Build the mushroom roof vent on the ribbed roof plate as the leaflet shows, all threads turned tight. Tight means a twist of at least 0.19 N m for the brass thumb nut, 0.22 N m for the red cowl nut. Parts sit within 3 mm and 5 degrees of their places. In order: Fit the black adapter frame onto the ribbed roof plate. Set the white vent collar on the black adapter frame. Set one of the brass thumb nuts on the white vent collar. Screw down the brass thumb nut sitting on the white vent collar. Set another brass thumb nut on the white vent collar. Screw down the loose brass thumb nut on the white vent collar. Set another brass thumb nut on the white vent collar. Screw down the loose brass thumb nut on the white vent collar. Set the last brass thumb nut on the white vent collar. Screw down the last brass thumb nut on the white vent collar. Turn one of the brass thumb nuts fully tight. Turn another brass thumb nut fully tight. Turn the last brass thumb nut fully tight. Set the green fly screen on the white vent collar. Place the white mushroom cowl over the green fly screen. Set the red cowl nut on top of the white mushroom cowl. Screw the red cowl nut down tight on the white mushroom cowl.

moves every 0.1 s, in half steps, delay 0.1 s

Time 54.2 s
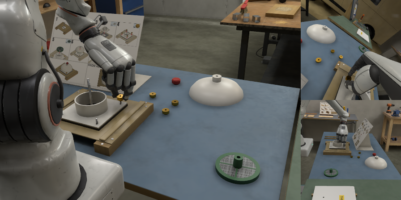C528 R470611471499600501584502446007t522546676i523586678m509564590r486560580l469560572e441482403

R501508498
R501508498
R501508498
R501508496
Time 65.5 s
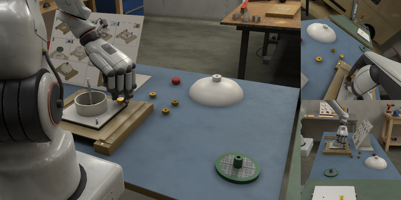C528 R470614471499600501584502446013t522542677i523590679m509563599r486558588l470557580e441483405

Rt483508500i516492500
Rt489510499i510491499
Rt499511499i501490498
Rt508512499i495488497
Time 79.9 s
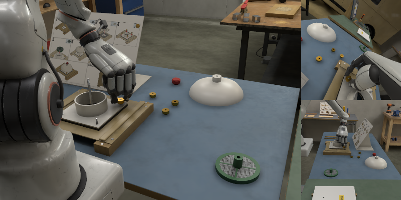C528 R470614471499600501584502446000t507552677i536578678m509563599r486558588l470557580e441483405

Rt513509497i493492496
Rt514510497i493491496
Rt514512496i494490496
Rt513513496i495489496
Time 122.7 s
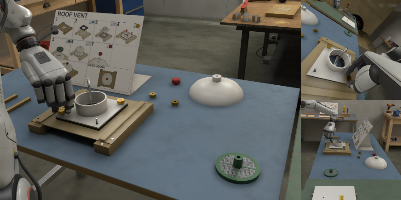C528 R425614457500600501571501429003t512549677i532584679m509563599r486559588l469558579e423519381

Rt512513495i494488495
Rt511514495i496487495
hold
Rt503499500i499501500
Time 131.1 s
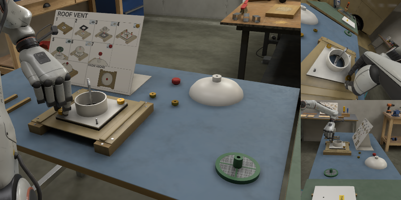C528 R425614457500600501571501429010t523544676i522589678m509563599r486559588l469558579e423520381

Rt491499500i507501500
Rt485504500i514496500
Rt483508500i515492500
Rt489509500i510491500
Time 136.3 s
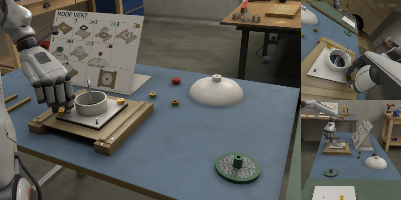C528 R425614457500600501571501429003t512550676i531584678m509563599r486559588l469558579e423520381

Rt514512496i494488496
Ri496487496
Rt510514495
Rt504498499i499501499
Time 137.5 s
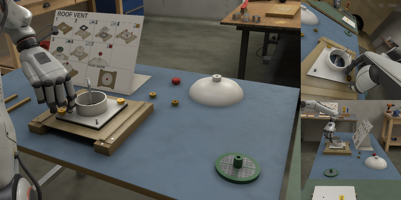C528 R425614457500600501571501429002t504550676i539582678m509563599r486559588l469558579e423520381

Rt511513498i494487496
Rt512508499i495490497
Ri495491497
Rt512507498i494491496
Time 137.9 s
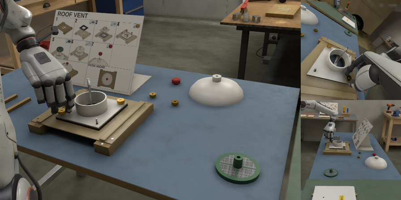C528 R425614457500600501571501429000t507553676i537580678m509563599r486559588l469558579e423520381

Rt513508497i493491496
Rt514509496i493490495
Rt513511496i493489495
Rt512512495i494488495
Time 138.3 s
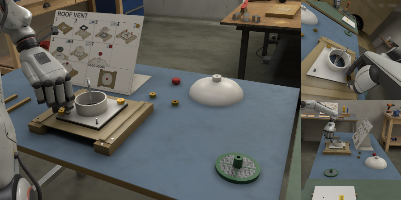C528 R425614457500600501571501429004t514548676i530584678m509563599r486559588l469558579e423520381

Rt510513496i495487496
Rt509514496
Rt503499500i498501500
Rt501496500i499504500
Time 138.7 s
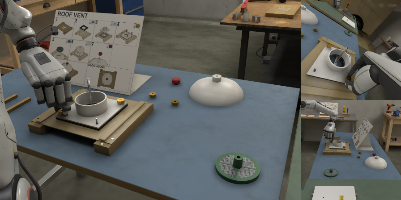C528 R425614457500600501571501429006t522547676i522586678m509563599r486559588l469558579e423520381

Rt501495500i500504500
Rt496497500i504503500
Rt488501500i510500500
Rt483506500i515495500
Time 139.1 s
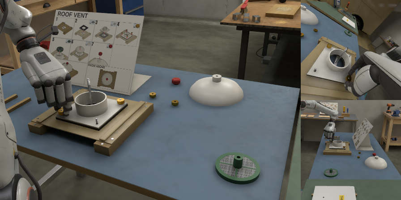C528 R425614457500600501571501429013t521542676i524590679m509563599r486559588l469558579e423520381

Rt485509499i514492499
Rt494509499i507491499
Rt503511499i499490498
Rt509512499i493487497
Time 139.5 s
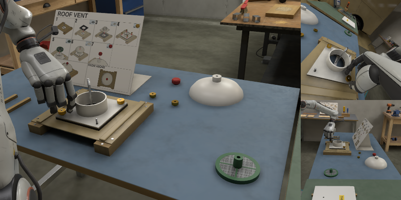C528 R425614457500600501571501429000t505552676i540581678m509563599r486559588l469558579e423520381

Rt512508500
Rt511507499i495491497
Rt511507499i495492497
Rt512508498i494492496
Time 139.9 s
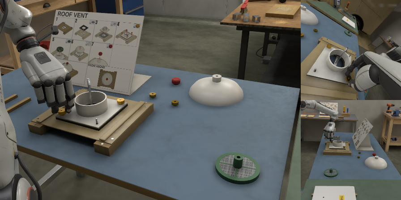C528 R425614457500600501571501429000t508553676i536580678m509563599r486559588l469558579e423520381

Rt513508497i493491496
Rt514509496i493490495
Rt514511496i494489495
Rt513513496i495488496
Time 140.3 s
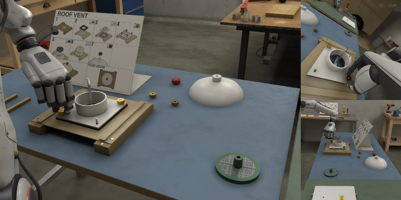C528 R425614457500600501571501429005t514548676i528585679m509563599r486559588l469558579e423520381

Rt512514496
Rt506500500i497500500
Rt503498499i499501499
Rt501495499i499503499
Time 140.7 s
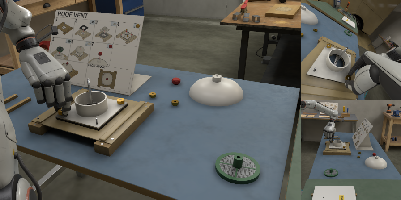C528 R425614457500600501571501429008t523546677i522588679m509563599r486559588l469558579e423520381

Rt499497499i501502499
Rt491499500i507501500
Rt485504500i514497500
Rt483508500i516493500
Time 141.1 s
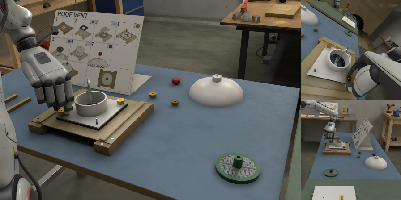C528 R425614457500600501571501429012t514544676i530590678m509563599r486559588l469558579e423520381

Rt489509500i510491500
Rt499510500i501490499
Rt508512499i495488497
Rt510512498i493487496
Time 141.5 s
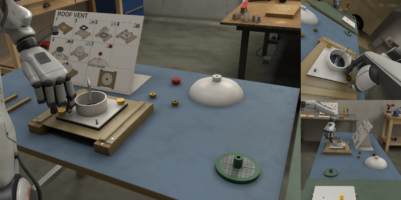C528 R425614457500600501571501429000t505553676i538579678m509563599r486559588l469558579e423520381

Rt511507499i495491497
Rt512507499i495492497
Rt512507498i494492496
Rt513508497i494491496
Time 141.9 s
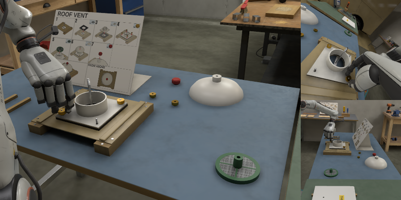C528 R425614457500600501571501429000t509552676i535581678m509563599r486559588l469558579e423520381

Rt513509497i494490496
Rt513510496i494489495
Rt513512496i494489496
Rt512513496i495487496
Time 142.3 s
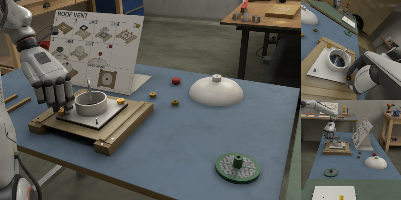C528 R425614457500600501571501429005t516548676i528585678m509563599r486559588l469558579e423520381

R501498498i498487496
Rt504499499i498501499
Rt502496499i499504499
Rt500496499
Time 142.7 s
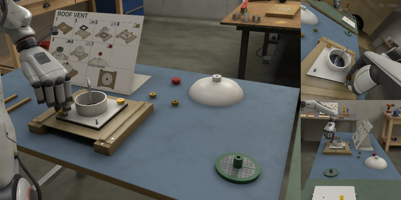C528 R425614457500600501571501429008t523546676i522587678m509563599r486559588l469558579e423520381

Rt494497500i504502500
Rt487501500i512499500
Rt483506500i516494500
Rt486509500i513492500
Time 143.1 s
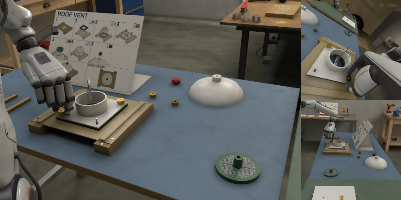C528 R425614457500600501571501429011t513543676i531589678m509563599r486559588l469558579e423520381

Rt495510500i505491500
Rt505512499i497489498
Rt510513498i493487496
Rt512508499i494490497
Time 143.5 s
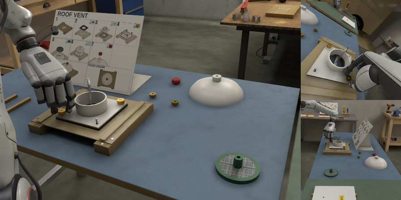C528 R425614457500600501571501429000t506554676i538580678m509563599r486559588l469558579e423520381

Ri495491497
Rt512507499i495491497
Rt513507498i494491496
Rt514508497i493491495
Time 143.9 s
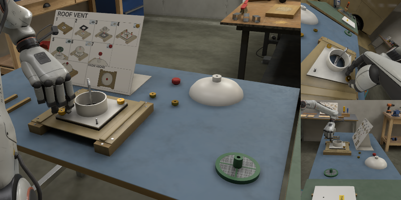C528 R425614457500600501571501429000t508552676i535581679m509563599r486559588l469558579e423520381

Rt515509496i493490495
Rt515511496i494488495
Rt513513496i495487496
Rt509514496
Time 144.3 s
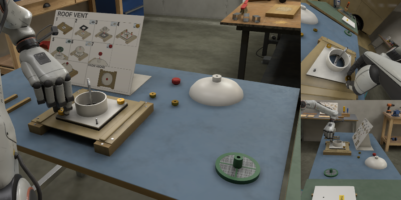C528 R425614457500600501571501429006t519547676i526586678m509563599r486559588l469558579e423520381

Rt503500500i497500500
Rt501497500i498503500
Rt501495499i499504499
Rt497496499i502503499
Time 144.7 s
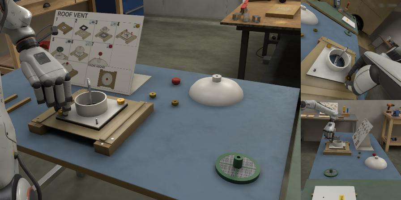C528 R425614457500600501571501429010t522545676i522588679m509563599r486559588l469558579e423520381

Rt490499500i509500500
Rt484505500i515496500
Rt484509500i515492500
Rt491510500i508492500
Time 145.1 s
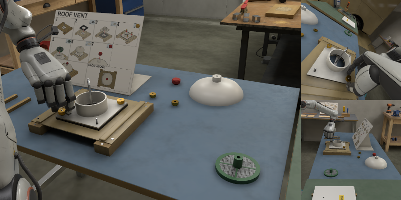C528 R425614457500600501571501429006t507547676i537586678m509563599r486559588l469558579e423520381

Rt501510500i500490499
Rt509512499i494487497
Rt511512498i494487496
Rt511507499i495491497
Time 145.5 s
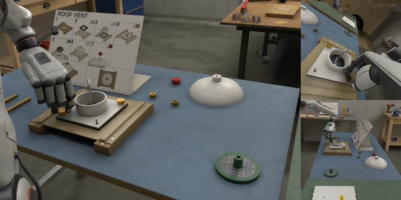C528 R425614457500600501571501429000t506555676i537579678m509563599r486559588l469558579e423520381

Rt512506499i495492497
Rt512506498i494492496
R501500498t513508497i493492495
Rt513509496i493491495
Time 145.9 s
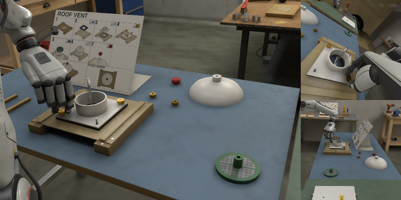C528 R425614457500600501571501429000t510551676i534582679m509563599r486559588l469558579e423520381

Rt514510496i494489495
Rt513512496i494488496
Rt512513496
hold
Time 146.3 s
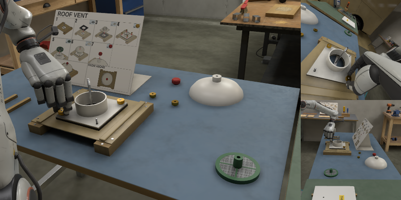C528 R425615457500600501571501429007t519547676i523586678m509563599r486559588l469558579e423520381

Rt504499500i499501500
Rt502496500i499504500
Rt500496500i500504500
Rt494498499i506501499
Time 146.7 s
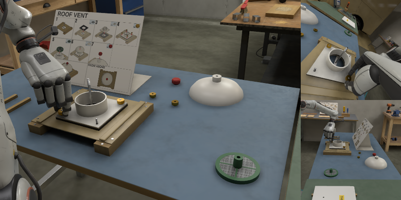C528 R425614457500600501571501429011t522544676i522589678m509563599r486559588l469558579e423520381

Rt486503500i513497500
Rt483507500i516493500
Rt488509500i512492500
Rt497510499i503491499
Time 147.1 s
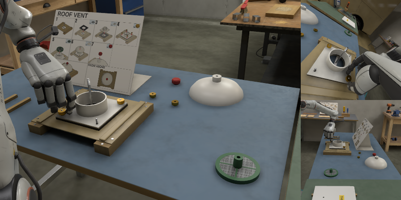C528 R425615457500600501571501429006t506547676i537585678m509563599r486559588l469558579e423520381

Rt506512499i496489498
Rt510513498i493487496
Rt512508499i495491497
Ri495491497
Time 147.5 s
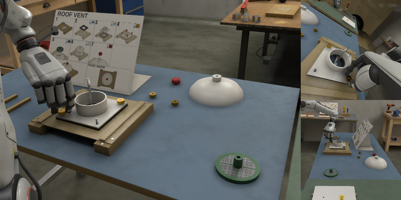C528 R425614457500600501571501429000t506554676i537580678m509563599r486559588l469558579e423520381

Rt512507498i494491496
Rt512509497i493491495
Rt513509496i493490495
Rt513511496i494489495
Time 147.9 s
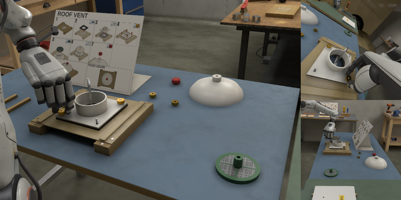C528 R425615457500600501571501429002t512550676i532583678m509563599r486559588l469558579e423520381

Rt512512496i494488496
Rt511513496i495487496
hold
Rt503499500i498501500
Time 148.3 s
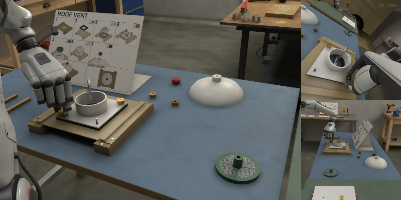C528 R425615457500600501571501429006t521547676i523586679m509563599r486559588l469558579e423520381

Rt501496500i499503500
Rt501495499i499504499
Rt496497499i503503499
Rt489500500i511500500
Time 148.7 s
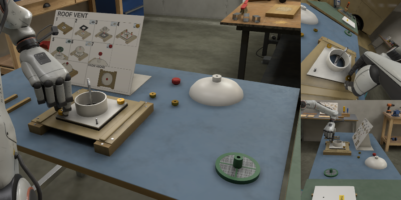C528 R425615457500600501571501429012t523543676i522589678m509563599r486559588l469558579e423520381

Rt483506500i516495500
Rt484509500i514492500
Rt493510500i506491500
Rt503511499i498490498
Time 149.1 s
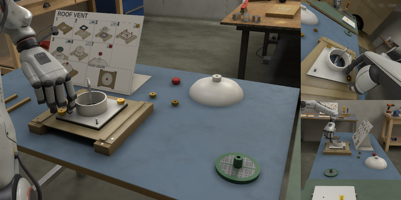C528 R425615457500600501571501429003t504549676i539584678m509563599r486559588l469558579e423520381

Rt510513499i494487497
Rt512508499i494490497
Ri495491497
Rt512507498i495491496
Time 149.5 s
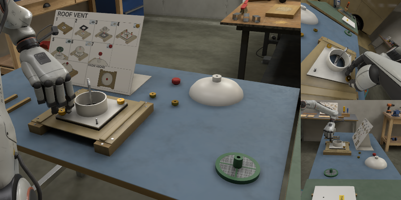C528 R425614457500600501571501429000t507554676i536580678m509563599r486559588l469558579e423520381

Rt512507498i494491496
Rt514508497i494491495
Rt514509497i493490496
Rt515511496i494489495
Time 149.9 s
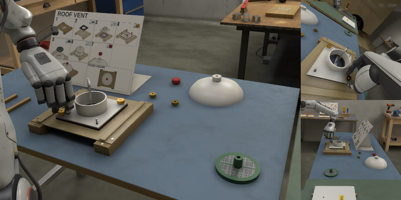C528 R425615457500600501571501429002t511550676i531584678m509563599r486559588l469558579e423520381

Rt514512496i494488496
hold
Rt505500500i497499500
Rt501497500i499502500
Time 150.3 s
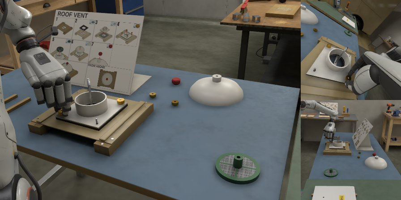C528 R425615457500600501571501429007t523547676i522587679m509563599r486559588l469558579e423520381

Rt501495499i499504499
Rt498496499i501503499
Rt491499500i507501500
Rt485504500i514496500
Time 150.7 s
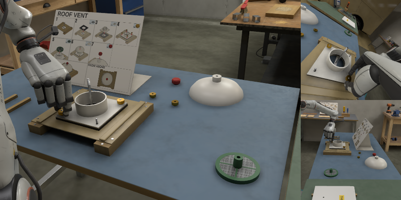C528 R425615457500600501571501429013t522542676i523590678m509563599r486559588l469558579e423520381

Rt484509500i516492500
Rt489509500i510491500
Rt499510500i502491499
Rt507512499i495488497
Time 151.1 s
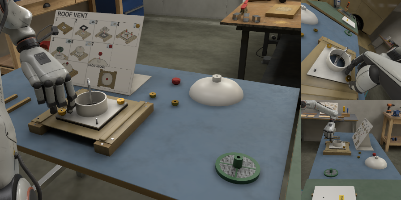C528 R425615457500600501571501429001t504551676i540582678m509563599r486559588l469558579e423520381

Rt511513498i493487496
Rt511507499i494491497
Rt512507499i495492497
Rt512507498i495492496
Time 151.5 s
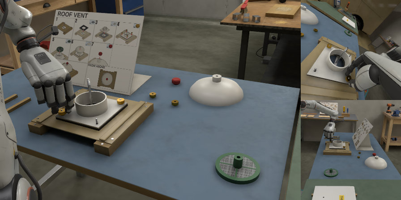C528 R425614457500600501571501429000t507553676i536580678m509563599r486559588l469558579e423520381

Rt513508497i494491496
Rt513509496i493491495
Rt513510496i493490495
Rt513511496i494489495
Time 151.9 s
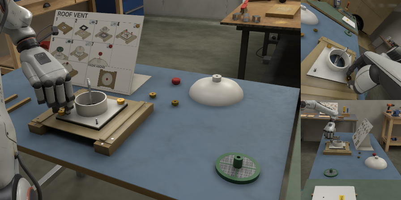C528 R425615457500600501571501429003t513549676i530584678m509563599r486559588l469558579e423520381

Rt513513496i496488496
hold
Rt507498500i498502500
Rt506495500i498504500
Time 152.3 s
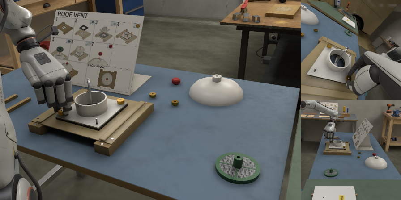C528 R425615457500600501571501429006t518548676i523586678m509563599r486559588l469558579e423520381

Rt504495500i499504500
Rt495497500i504502500
Rt487502500i511499500
Rt483507500i516494500
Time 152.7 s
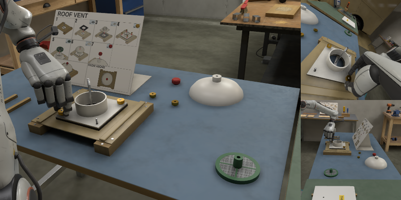C528 R425615457500600501571501429013t519542676i525590678m509563599r486559588l469558579e423520381

Rt486509500i513492500
Rt495509500i505491499
Rt505511499i497489498
Rt510513498i493487496
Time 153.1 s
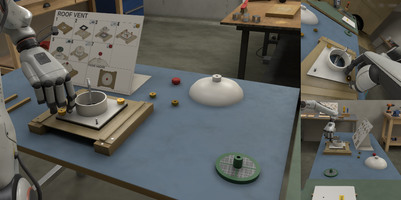C528 R425615457500600501571501429000t505552676i539580678m509563599r486559588l469558579e423520381

Rt511508499i494491497
Rt511507499
Rt512507499i495492497
Rt512507497i494492496
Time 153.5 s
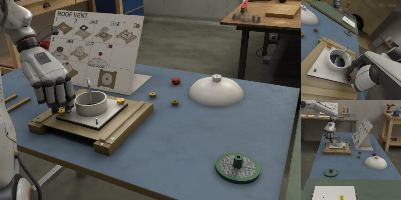C528 R425614457500600501571501429000t508553676i535580678m509563599r486559588l469558579e423520381

Rt513508497i493491496
Rt514509496i494490495
Rt514511496i494489495
Rt513512496i495488496
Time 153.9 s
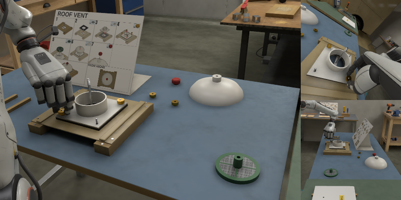C528 R425615457500600501571501429004t514548676i528585678m509563599r486559588l469558579e423520381

R501498498t511514496
Rt506500500i498500500
Rt503497500i499503500
Rt502495500i499504500
